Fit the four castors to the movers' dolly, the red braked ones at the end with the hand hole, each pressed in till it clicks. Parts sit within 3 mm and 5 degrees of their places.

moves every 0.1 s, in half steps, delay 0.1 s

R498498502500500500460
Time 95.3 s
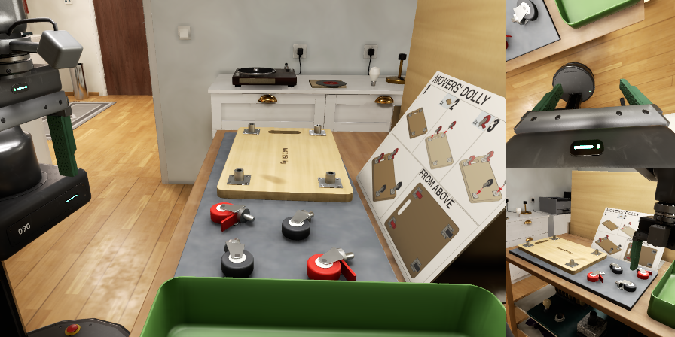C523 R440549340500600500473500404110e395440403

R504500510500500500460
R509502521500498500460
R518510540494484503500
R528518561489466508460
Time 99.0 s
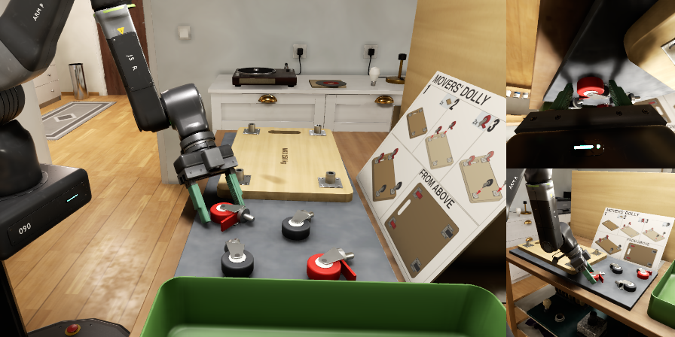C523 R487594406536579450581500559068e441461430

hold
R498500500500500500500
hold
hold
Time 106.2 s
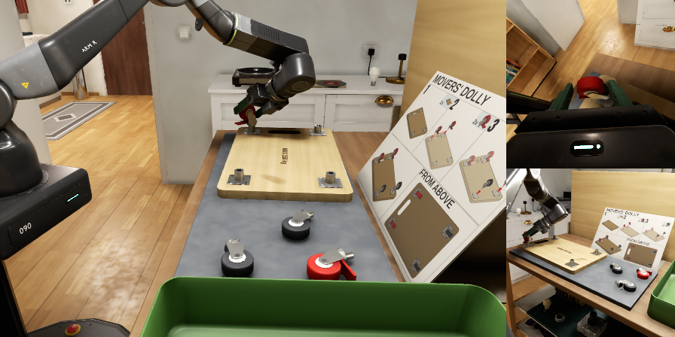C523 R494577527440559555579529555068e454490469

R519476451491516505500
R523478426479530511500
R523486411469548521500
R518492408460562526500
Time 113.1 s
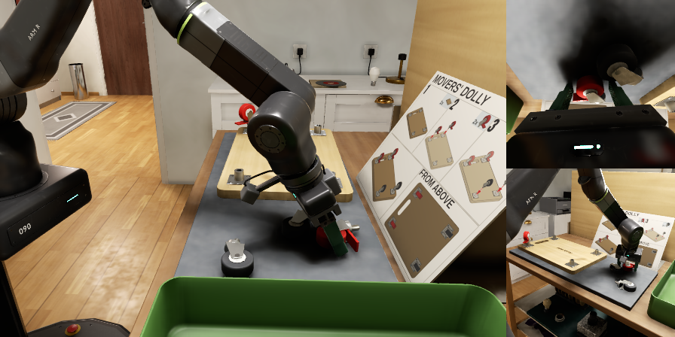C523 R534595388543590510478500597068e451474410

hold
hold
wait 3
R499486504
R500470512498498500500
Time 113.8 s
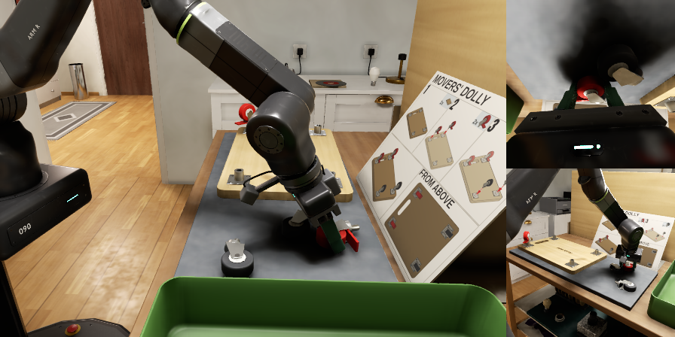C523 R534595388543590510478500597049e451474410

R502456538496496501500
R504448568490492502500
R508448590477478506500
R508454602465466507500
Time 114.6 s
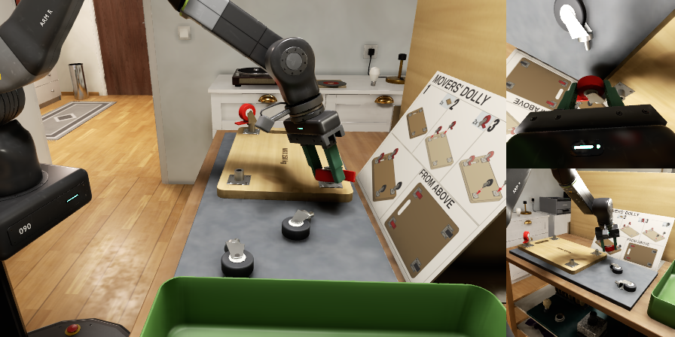C523 R537578418536593491447528580049e445465433

R511470612451452508500
R513472613449454510500
R514474615449454510500
R514476617451454510500
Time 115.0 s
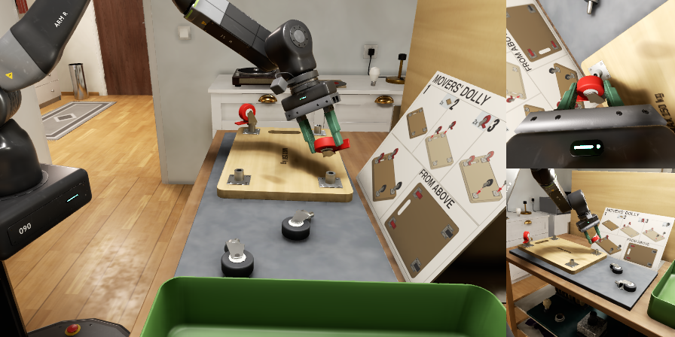C523 R540571443536588469422547542049e444468451

R514478617451452510500
R514478615451452510500
R514480617451454510500
R516480619451454510500
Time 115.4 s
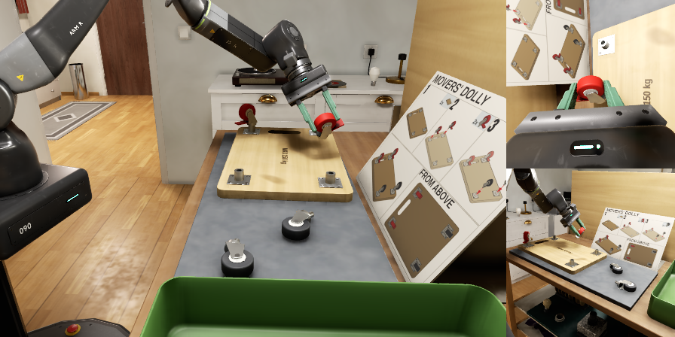C523 R543567468544576452412547494049e444476468

R516482619449452510500
R516484619451452508500
R516486619451454508500
R516486617453454509500
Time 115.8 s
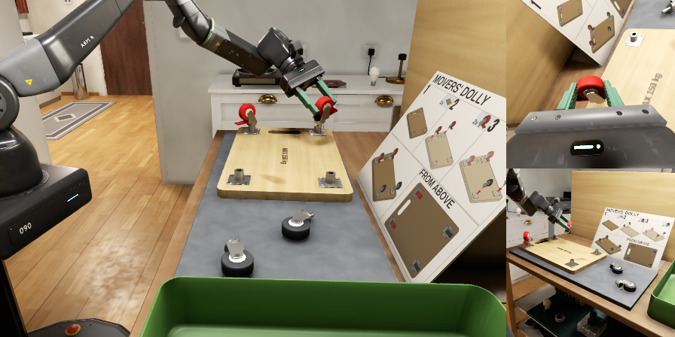C523 R547563495558560444419530449049e444489484

R514492615459460508500
R512500605466468505500
R509518582478480503500
R506528552490488502500
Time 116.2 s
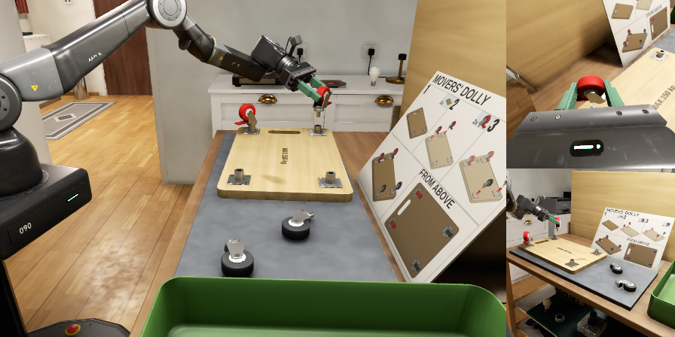C523 R551562520570547446437504422049e443505497

R502528524
R497520507500498498500
R496508501
R498502498
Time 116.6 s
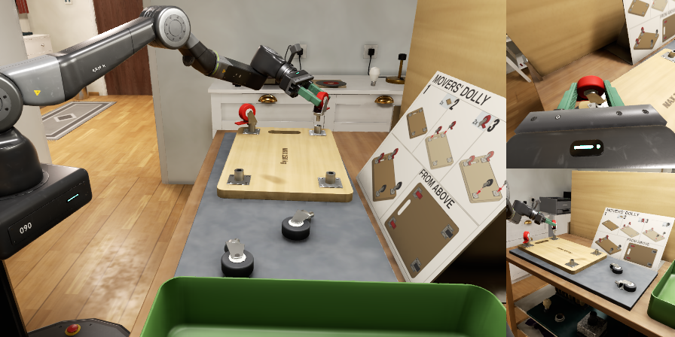C523 R552568527573544448442500419049e443515501

R498498498
hold
hold
hold
R495496497
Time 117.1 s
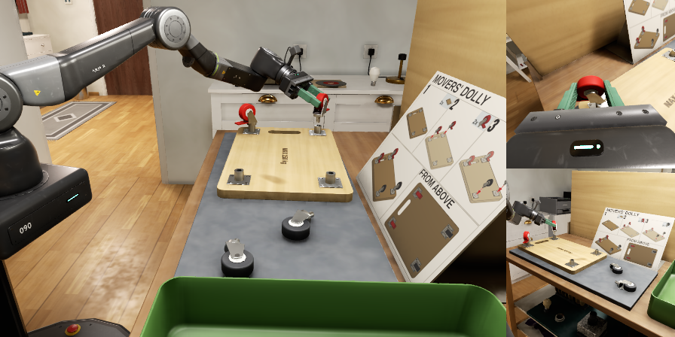C523 R552569527573544448442500419049e444515501

hold
R497496496
hold
hold
hold
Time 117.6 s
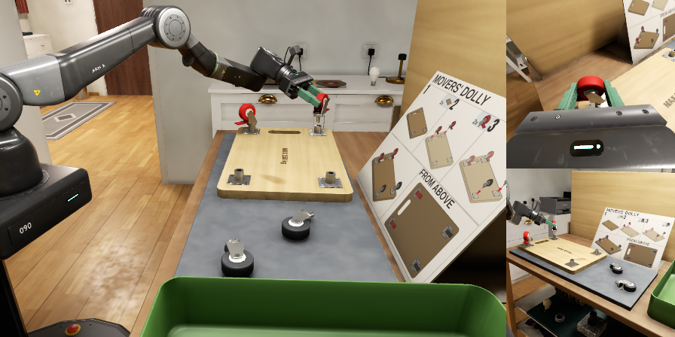C523 R552569527573544448442500419049e444514501

R498502498
R498508498
R498512498
R496514499
R496518499
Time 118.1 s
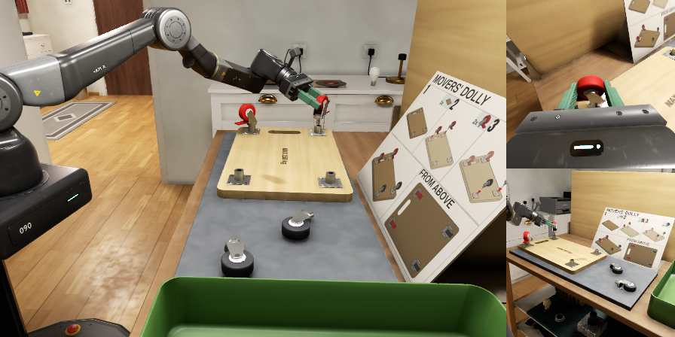C523 R552571527573544448442500419049e444516501

R498524498
R498528498
R496526499
R496522499
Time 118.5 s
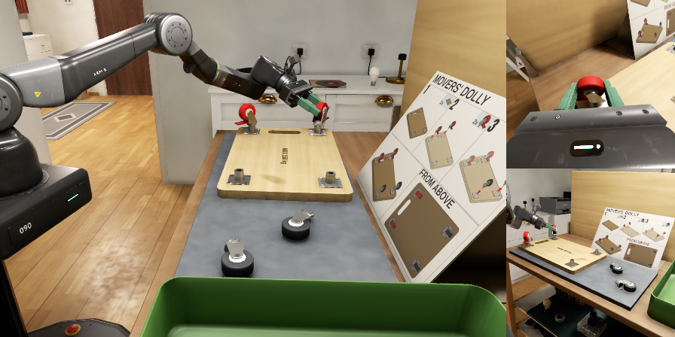C523 R552576527573544448442501419049e444519501

R496528499
R498528498
R498524498501500504500
R498510498
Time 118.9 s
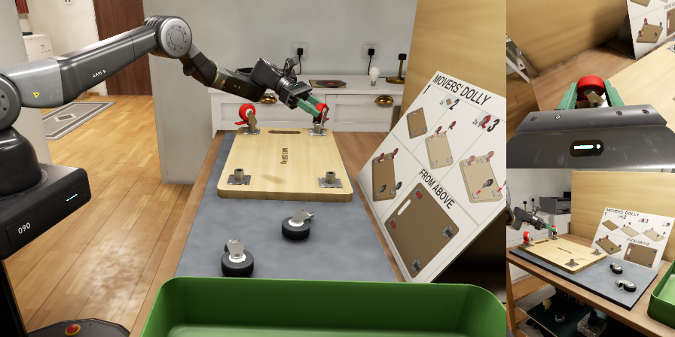C523 R552576527574543448442501419049e445521502

R498494498
R496490499
hold
hold
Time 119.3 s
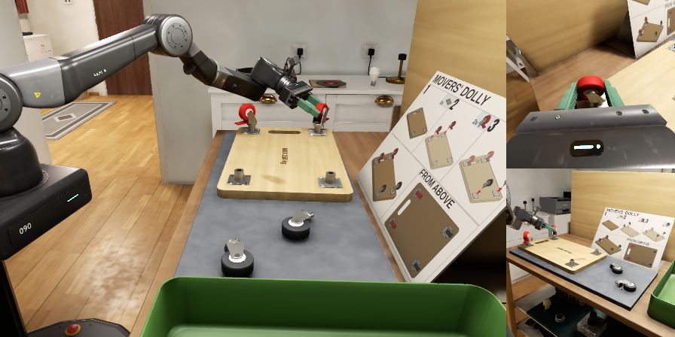C523 R552576527573544448442501419049e444519501

R496494499
R496500499498500500519
hold
hold
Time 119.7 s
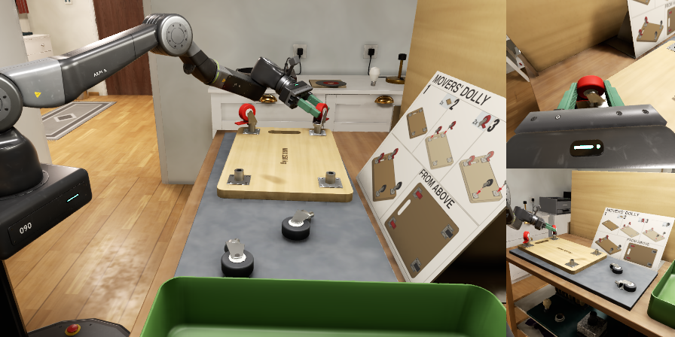C523 R552576527573544448442501419049e444519501

hold
hold
hold
hold
hold
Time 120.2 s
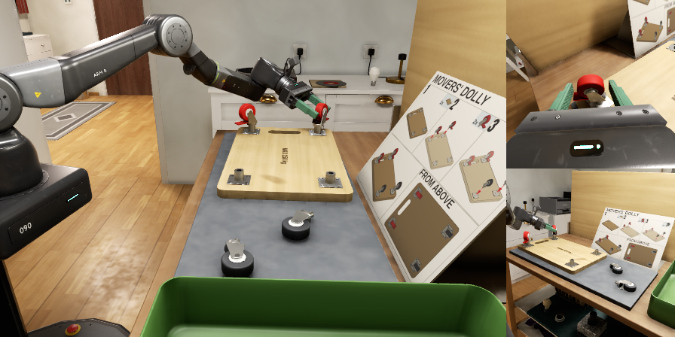C523 R552577527573544448442500419068e444519502

R496484499
R492468499502502502500
R482444489505506507500
R473430468510512513500
R465442431521520521500
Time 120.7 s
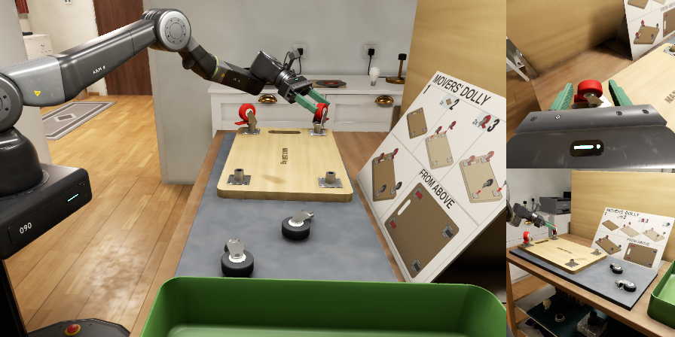C523 R550571526571547447440500420068e443514501

R460474397531530528500
R459496379535534529500
R459508379537536529500
R459514379540538526500
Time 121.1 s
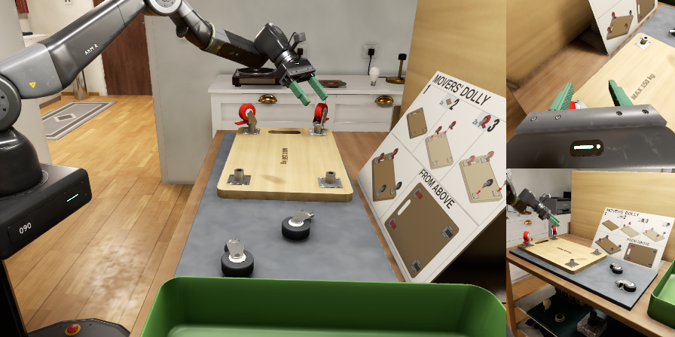C523 R543564507551568447426503433068e442493490

R459518381542540524500
R459516381545542519500
R462516382547542515500
R464516382547544513500
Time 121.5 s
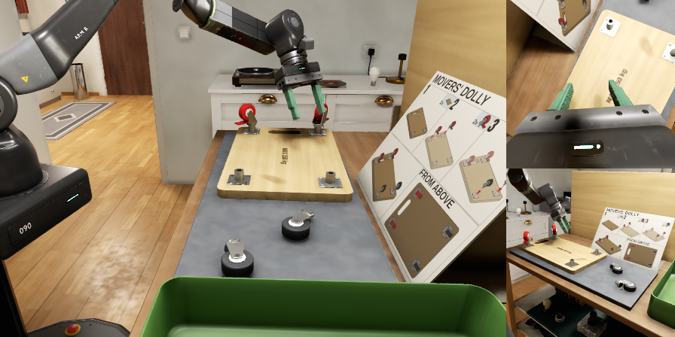C523 R535567482524589461409506458068e443478473

R466516384546544509500
R468514386545546505500
R468514386545548501500
R470514385544550497500
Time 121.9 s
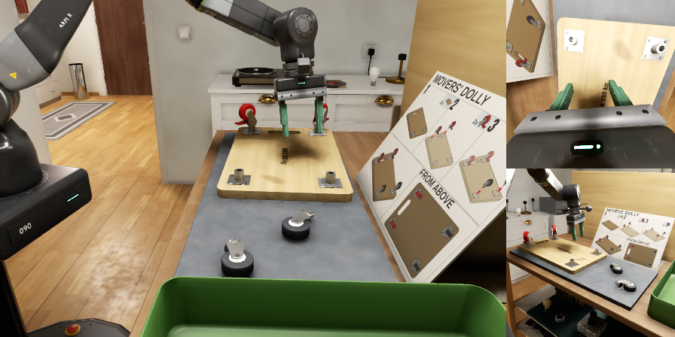C523 R528571457509599489401508493068e443467452

R470514385542550496500
R474514385539550492500
R476514384537552490500
R476514384537552488500
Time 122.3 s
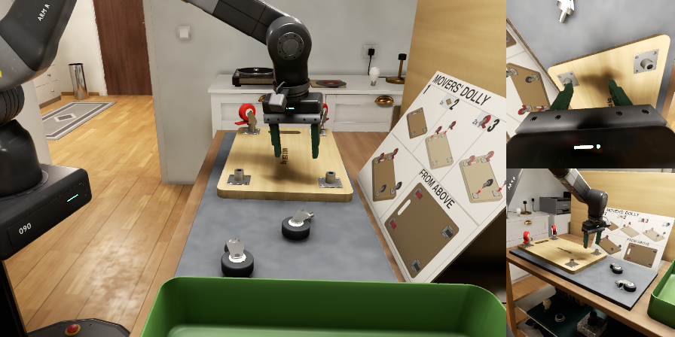C523 R522575432514598517406508533068e441461432

R478514384534552487500
R480514386530550487500
R481516392524546488500
R482518408515530492500
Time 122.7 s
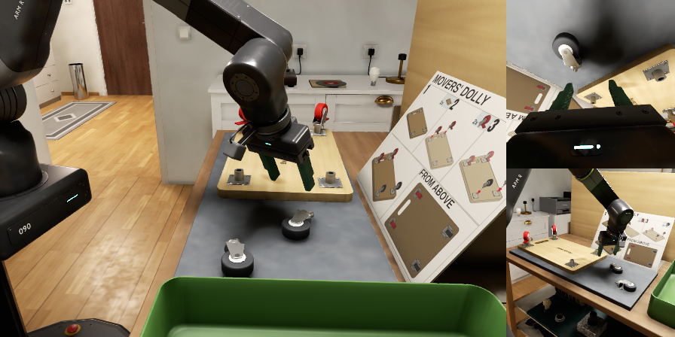C523 R518578407533589532426503567068e438460414

R485518429507516495500
R492518459
R497516480
R499508494
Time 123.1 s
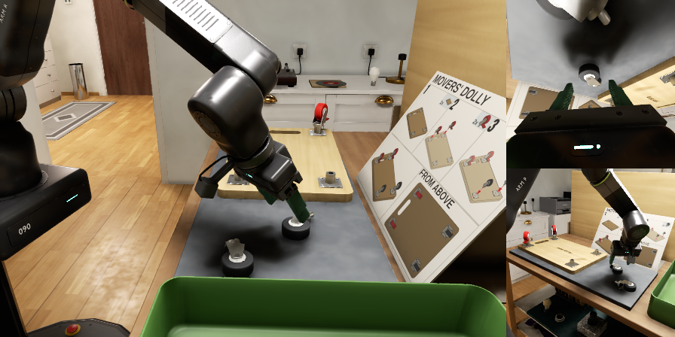C523 R515582391542585534438500578068e438462403

R498502500
hold
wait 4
R500500502
hold
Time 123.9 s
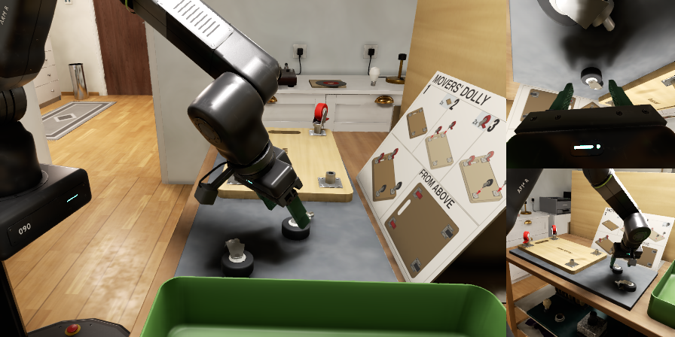C523 R515584390541585533438500578068e438463403

hold
R498498502
hold
R501508504
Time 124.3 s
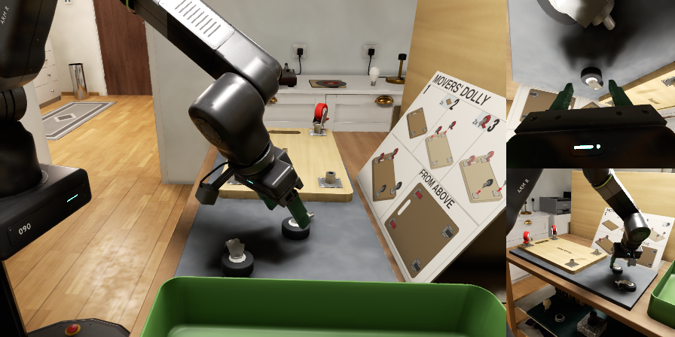C523 R516584391541585533438500578068e439463403

R507524509
R513536516
R517540518
R514534514500502500500
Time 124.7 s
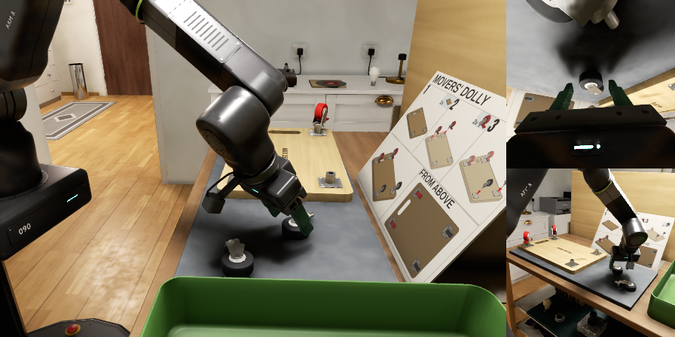C523 R518590393541585533437500578068e442466403

R510524511
R505512507
hold
hold
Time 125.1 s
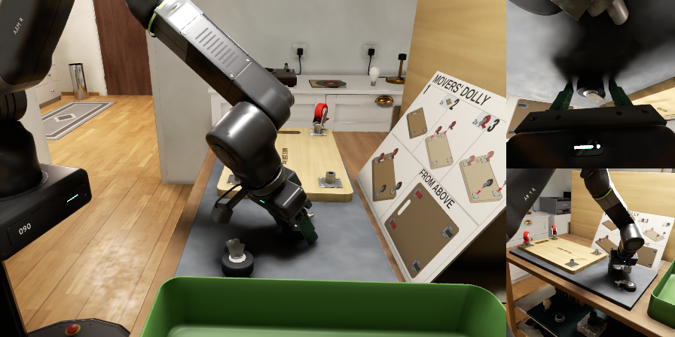C523 R520595395541585533438500579068e446470403

R498498498500500500468
hold
R498498500
hold
hold
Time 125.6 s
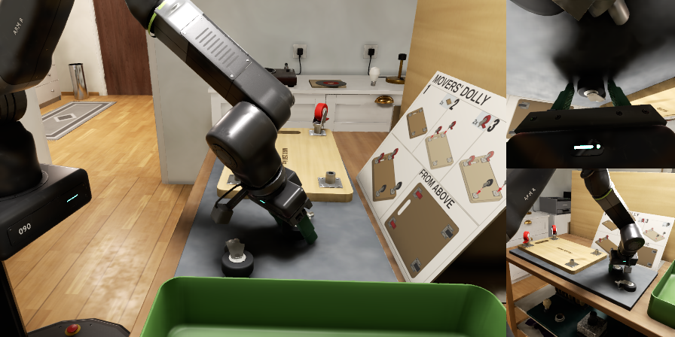C523 R520595395541585533438500579053e446470403

hold
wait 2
R498486502498498500500
R501470506496494503500
R507460519487484508500
